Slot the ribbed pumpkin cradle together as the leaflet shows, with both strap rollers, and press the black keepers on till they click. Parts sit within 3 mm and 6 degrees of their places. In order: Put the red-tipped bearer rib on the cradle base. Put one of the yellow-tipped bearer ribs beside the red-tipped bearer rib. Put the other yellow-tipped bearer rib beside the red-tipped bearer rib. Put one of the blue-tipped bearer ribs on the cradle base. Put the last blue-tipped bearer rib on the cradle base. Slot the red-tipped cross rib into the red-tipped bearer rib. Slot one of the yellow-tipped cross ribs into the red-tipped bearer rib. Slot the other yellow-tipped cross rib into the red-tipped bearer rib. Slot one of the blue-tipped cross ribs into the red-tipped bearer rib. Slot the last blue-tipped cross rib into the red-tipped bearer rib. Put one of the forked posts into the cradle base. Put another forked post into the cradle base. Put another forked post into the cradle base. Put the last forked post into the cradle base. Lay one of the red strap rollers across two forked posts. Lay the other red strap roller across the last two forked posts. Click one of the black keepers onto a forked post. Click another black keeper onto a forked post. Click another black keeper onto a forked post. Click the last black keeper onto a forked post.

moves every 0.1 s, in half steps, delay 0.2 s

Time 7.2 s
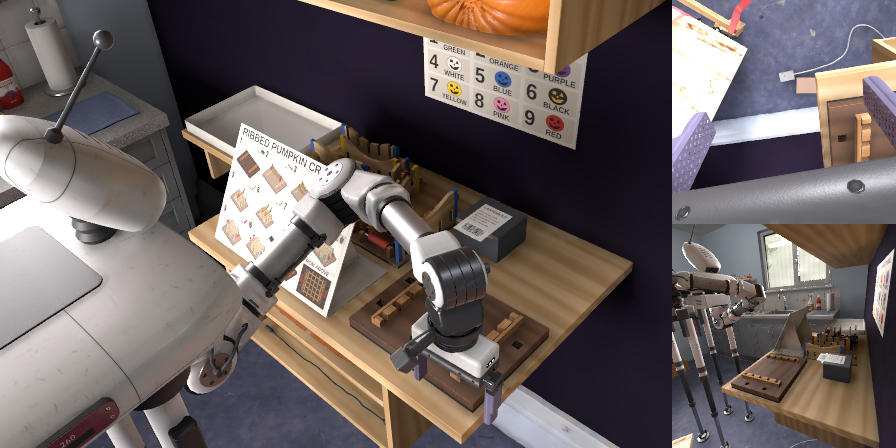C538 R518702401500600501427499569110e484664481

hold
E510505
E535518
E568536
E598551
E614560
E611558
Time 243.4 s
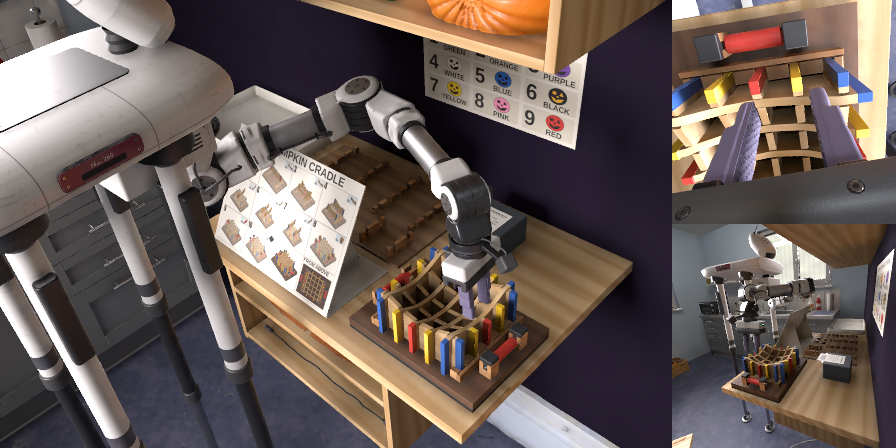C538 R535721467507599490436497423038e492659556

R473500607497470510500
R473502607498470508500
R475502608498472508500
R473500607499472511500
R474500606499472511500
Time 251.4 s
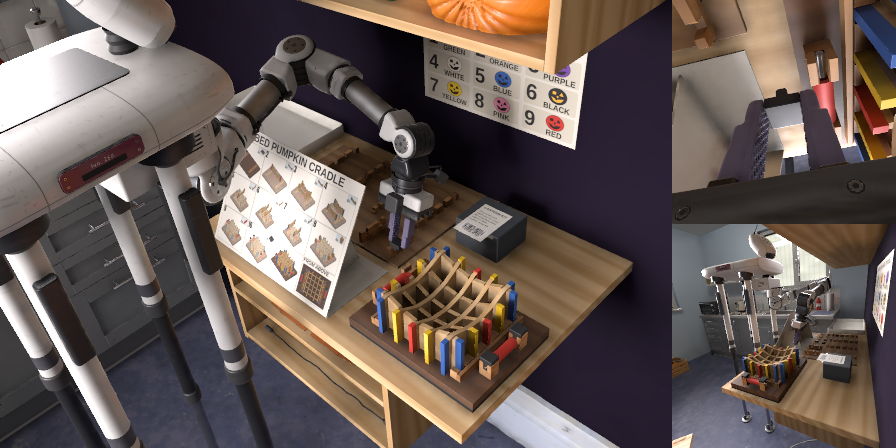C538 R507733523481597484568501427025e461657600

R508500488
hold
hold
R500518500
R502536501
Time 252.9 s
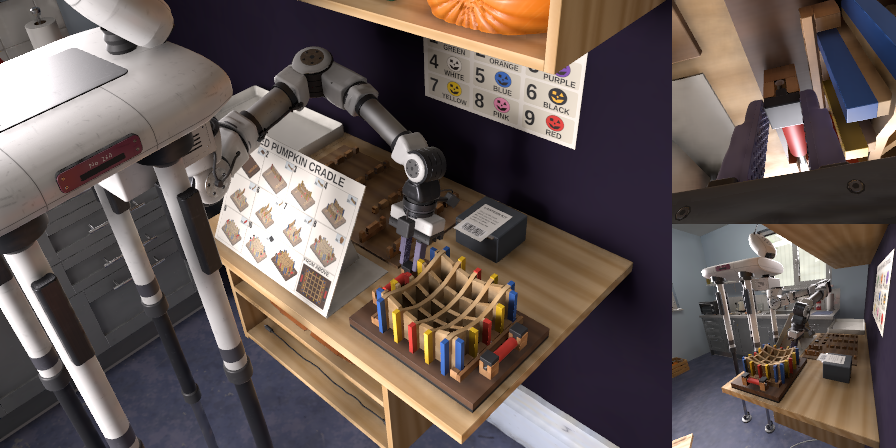C538 R510743517481597483568500427025e468663595

R499498502
R499492502
R500490500
hold
hold
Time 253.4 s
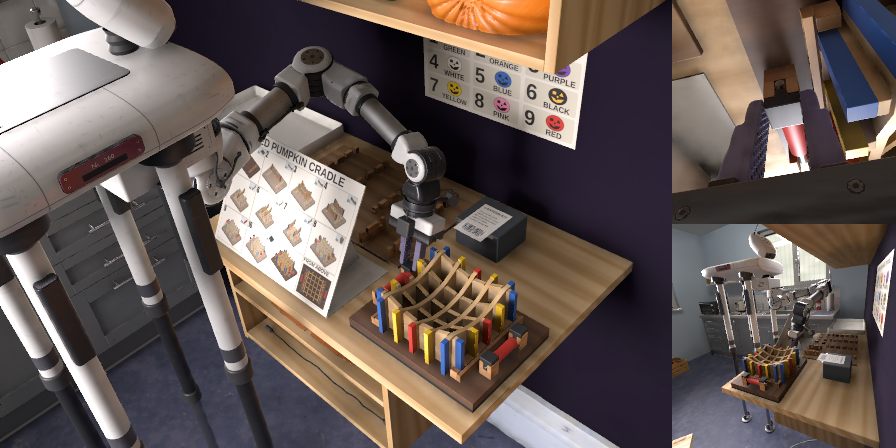C538 R510742517481597484568501427025e468662595

hold
R500506500
R500512500
R500510500
hold
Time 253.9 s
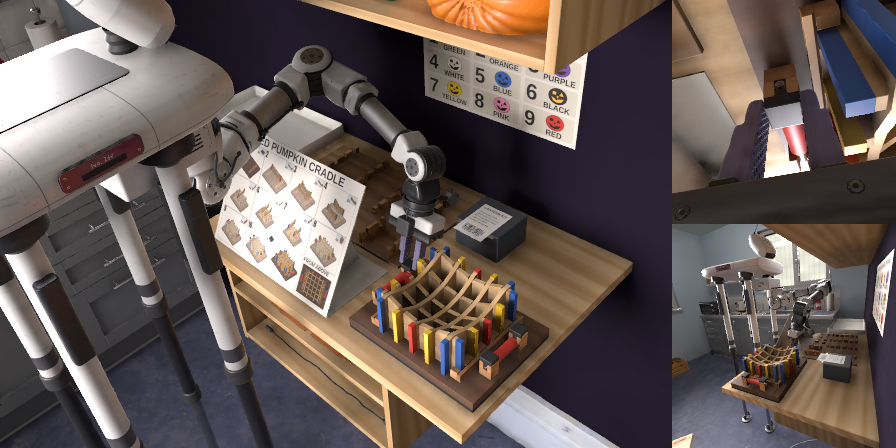C538 R510743517482597484568501427025e468662595

hold
R500504500500500500511
hold
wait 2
R501490503
R505470507
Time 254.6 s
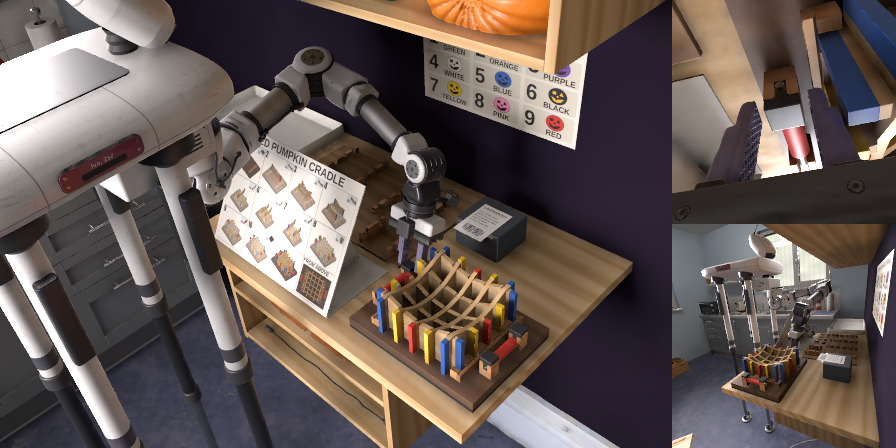C538 R511743517481597484568501427036e468663595

R500460518503508499500
R488464534504520497500
R475478546502530496500
R469490549502536496500
R467498548504538497500e466502528
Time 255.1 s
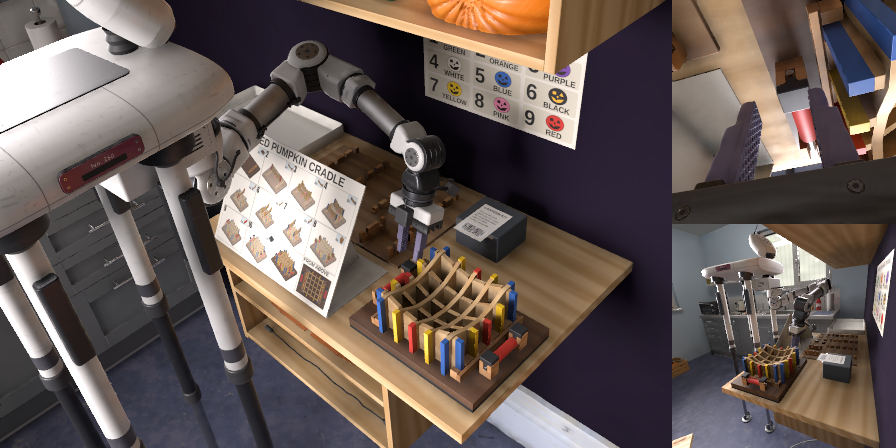C538 R509736522481597487561501421036e463658598

R467500548504540500500
R466502550503540499500
R466500550503538499500
R466500550504538502500
R464500549504538502500
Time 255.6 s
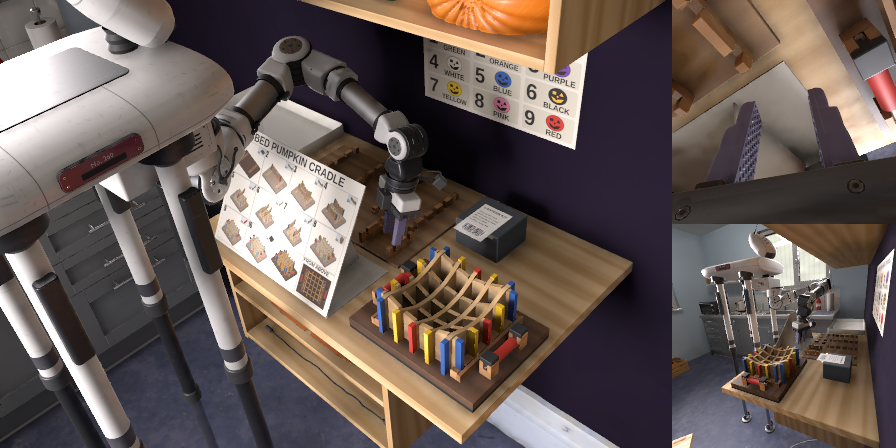C538 R500735535480598496529502404036e453658605

R466500550504538502500
R466500550503538504500
R464500549503538504500
R466500550503538504500
R466500550502538505500
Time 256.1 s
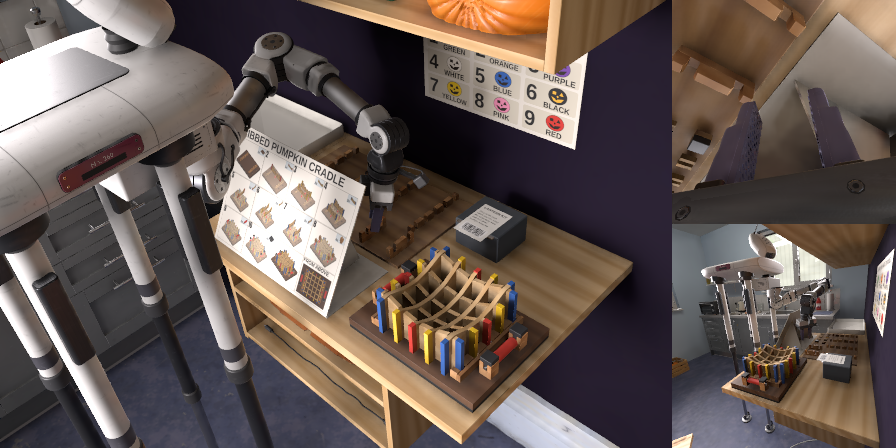C538 R491735548478597505494504400036e443657610

R467500548502538505500
R467500548504538506500
R464500549503538508500
R464500549503538508500
R466498550503536508500
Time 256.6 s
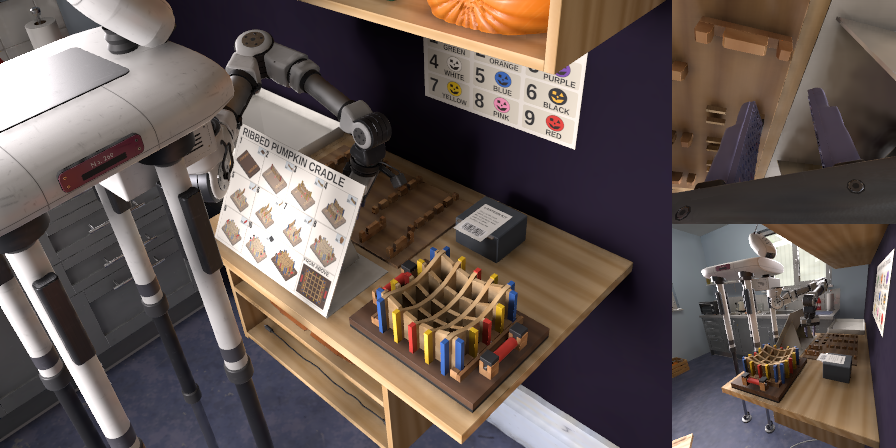C538 R482735561478596515459505409036e431656614

R466502550502536510500
R463510551502536510500
R466526546501530507500
R473544536500518504500
R482550522501508503500
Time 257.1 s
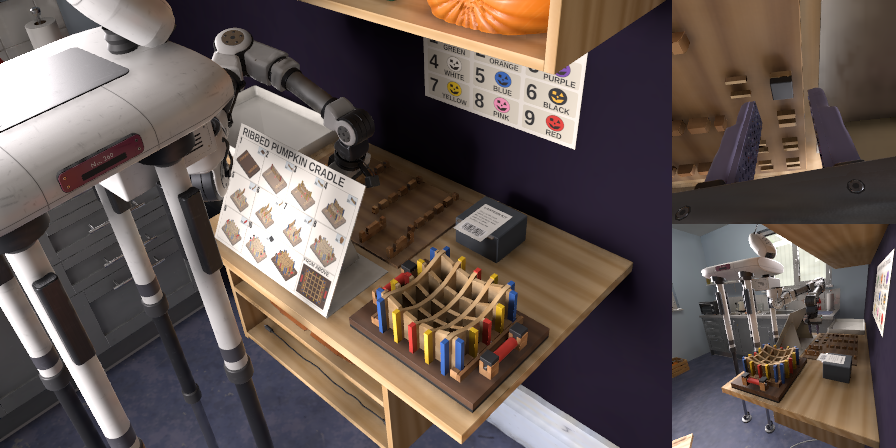C538 R472737575476594524431501428036e418656616

R489540513
R493524505e498520504
hold
hold
hold
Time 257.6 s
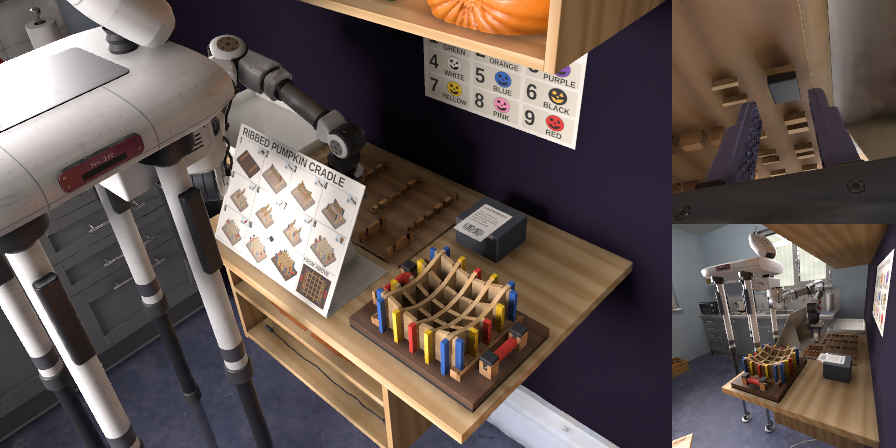C538 R468746579476594525427500432036e416661618

R498510504
R495522506
R493528510499502502500
R493528510
R495524506
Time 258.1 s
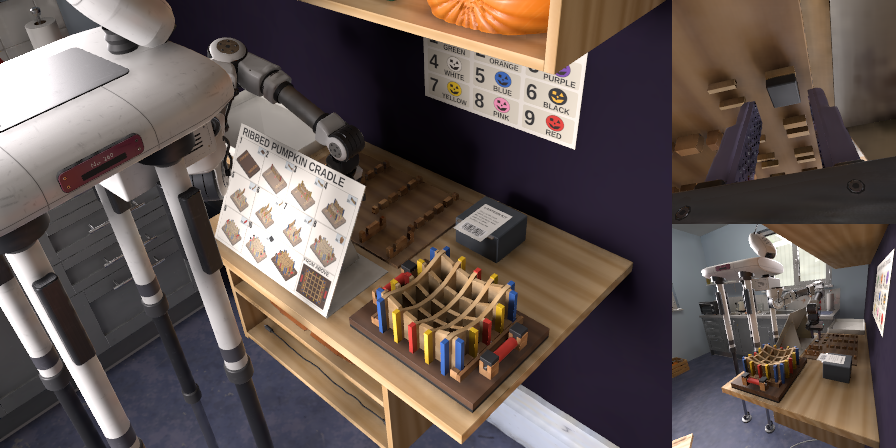C538 R467749580476594525427500432036e416663618

R496516504
R499508502
hold
R500500500
hold
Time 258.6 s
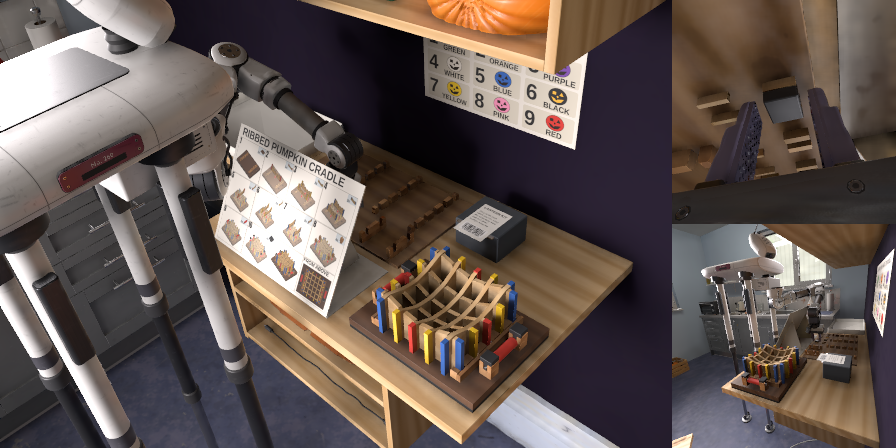C538 R466754582476594525426499432036e415664619

R500500500500500500464
hold
hold
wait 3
R500498500
R504482496
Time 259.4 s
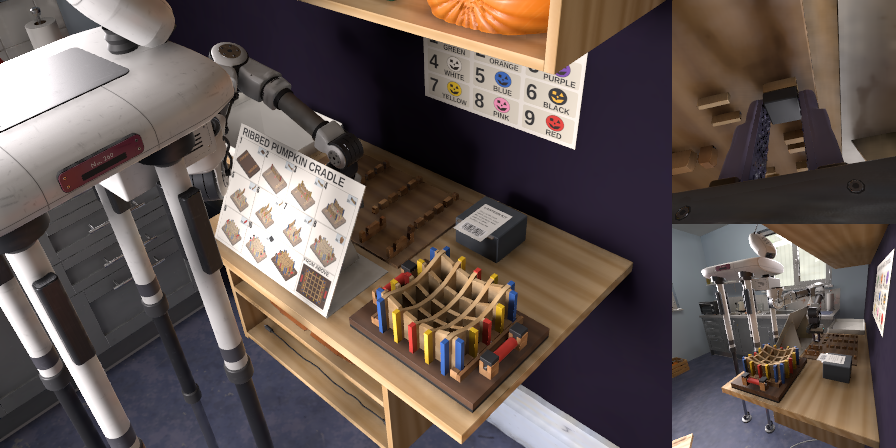C538 R466754582476594525426499432023e415664619

R509462491
R516438481
R521418477
R524406474
R527404473
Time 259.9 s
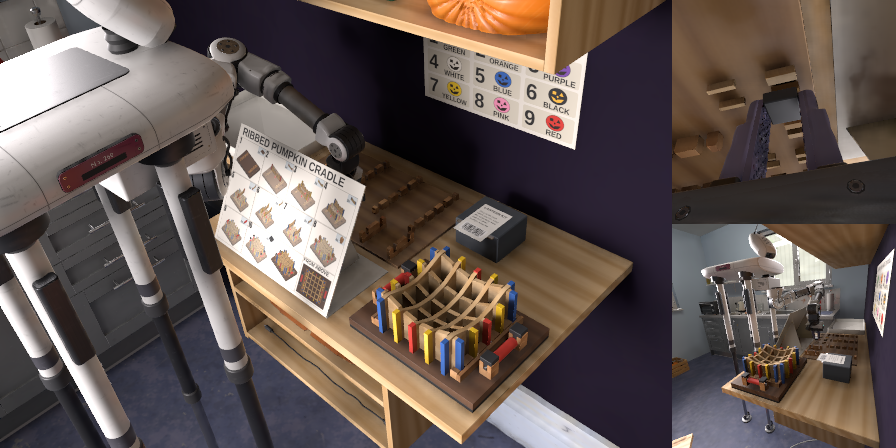C538 R469744579476594525426499432023e417658617

R537412465
R551426456
R567452446
R578474438
R583490436
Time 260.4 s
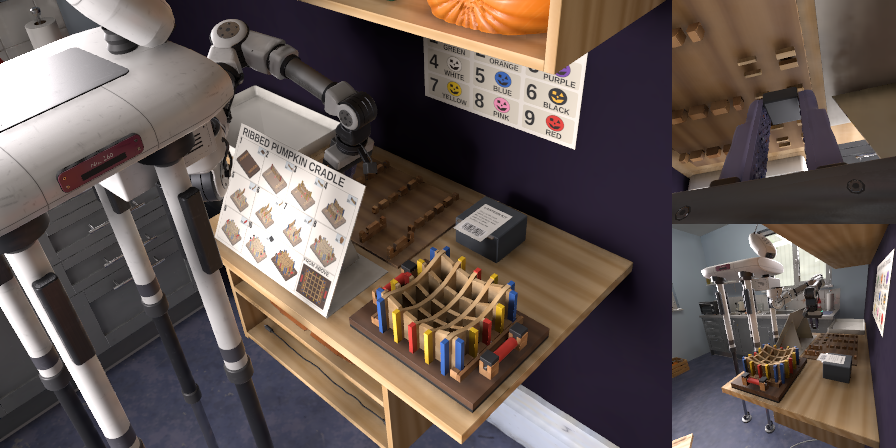C538 R479721570476594525426499432023e429647611

R584498435
R581500431
R574500427
R559500418
R542502407
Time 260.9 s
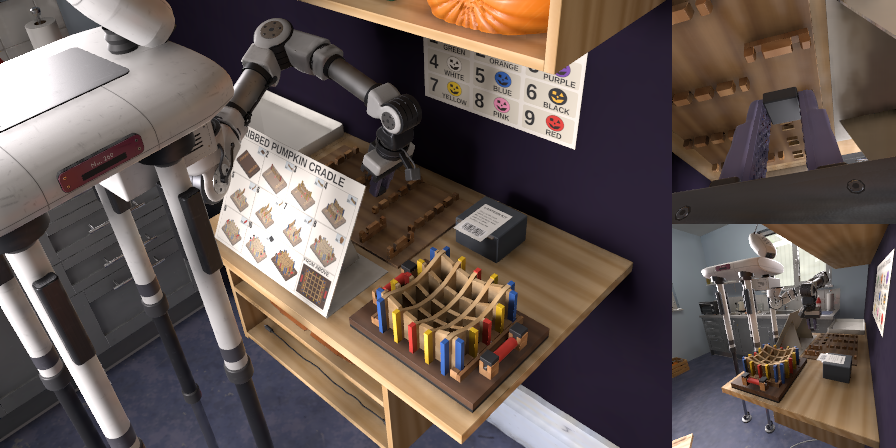C538 R501719552475593526426499432023e456648599

R519502400
R500500397501498498500
R481500399
R468500399
R462500401
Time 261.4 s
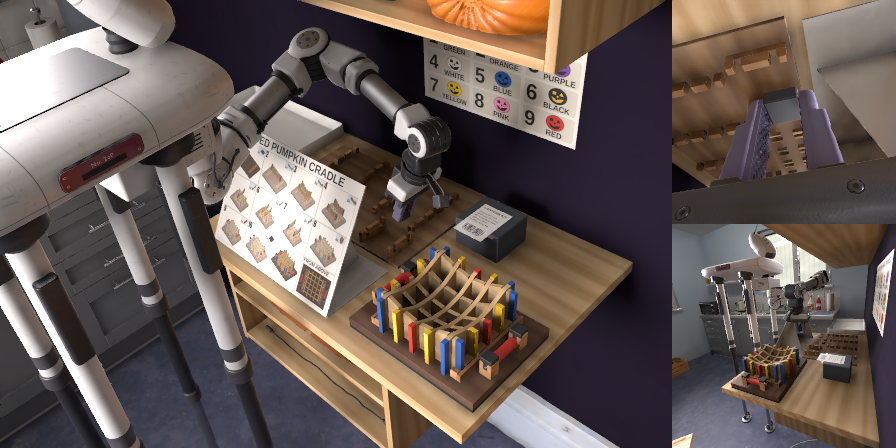C538 R508719527476593526427501432023e474649583

R460502404
R460518415
R461534434
R470548467
R479552496
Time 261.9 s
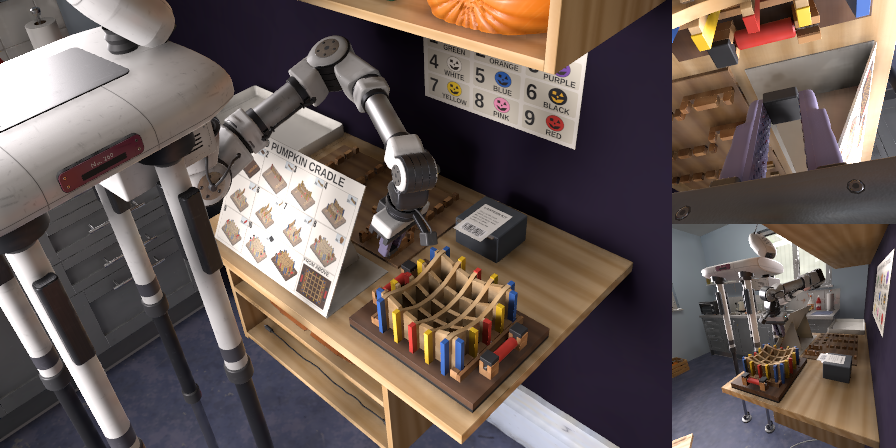C538 R498722502476593527427501432023e483650569

R488542510
R494528508
R498514504
hold
hold
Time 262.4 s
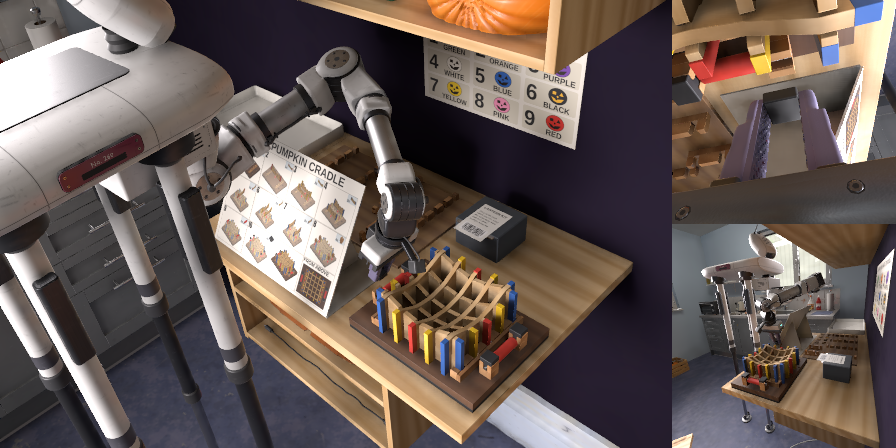C538 R494732501476594526427500432023e485654570

hold
R499518502
R499536502
R500542500
R500536500
R500530500
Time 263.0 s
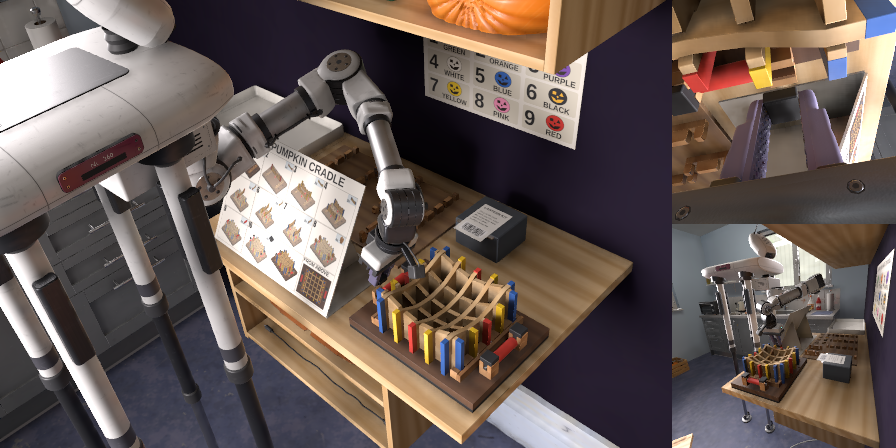C538 R493737501476594526427500432023e486657569

R500524500498500499500
R500520500
R500522500
R500522500
hold
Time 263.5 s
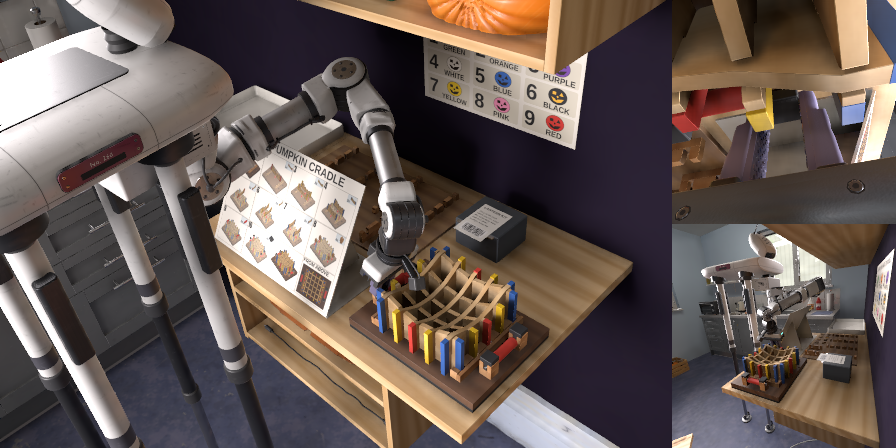C538 R493742501477594526427501432023e487660569

R499514502
R499504502
R500496500
R500490500
R500488500
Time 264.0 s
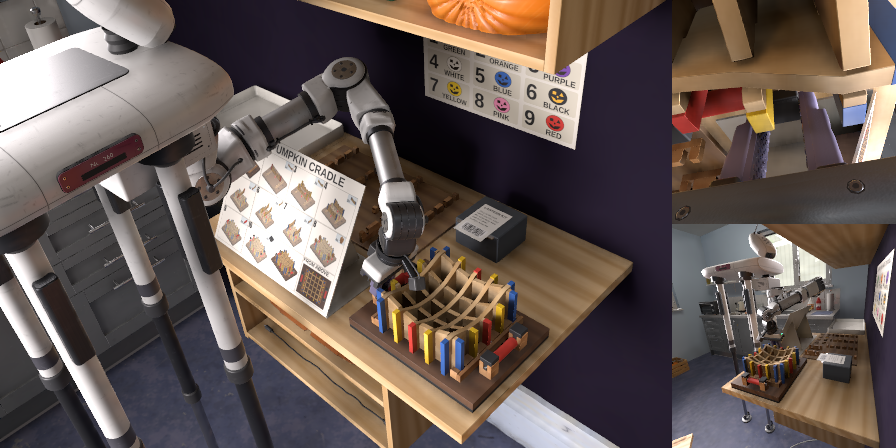C538 R494742501476594526427500432023e487659569

hold
hold
hold
R500508500
R500514500
hold
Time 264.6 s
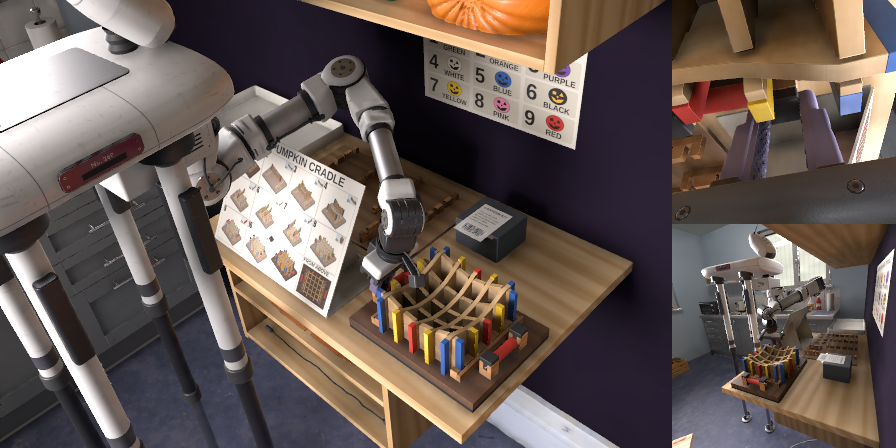C538 R494741501477594526427500432023e486659569

hold
R499502502500500500510
R499502502500500500509
hold
hold
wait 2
